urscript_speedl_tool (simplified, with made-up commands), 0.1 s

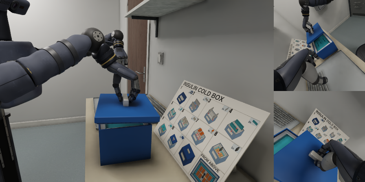R -36 189 572, 0 100 0, 97 0 24, 14, tips 16 30 124, 21 59 126, 4 58 125, -12 57 122, -27 55 109. L -109 156 954, 0 100 0, -23 0 97, 48, tips 15 -3 124, 15 -90 126, 6 -43 74, -10 -40 66, -21 -39 59. Base. Camera 435, 0 27 96, 100 -2 0

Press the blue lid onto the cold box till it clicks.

right: speedl(in_tool([0.217, -0.005, 0.032, -0.02, -0.02, -0.02]), a=5)
right: rq_move(255)
right: set_thumb([0.000, 0.000, 0.000])
right: set_index([0.000, 0.000, 0.000])
right: set_middle([0.000, 0.000, 0.000])
right: set_ring([0.000, 0.000, 0.000])
right: set_little([0.000, 0.000, 0.000])
left: speedl(in_tool([0.000, 0.000, 0.000, 0.00, 0.00, 0.00]), a=5)
left: rq_move(126)
left: set_thumb([0.000, 0.000, 0.000])
left: set_index([0.000, 0.000, 0.000])
left: set_middle([0.000, 0.000, 0.000])
left: set_ring([0.000, 0.000, 0.000])
left: set_little([0.000, 0.000, 0.000])
set_base([0.000, 0.000, 0.00])
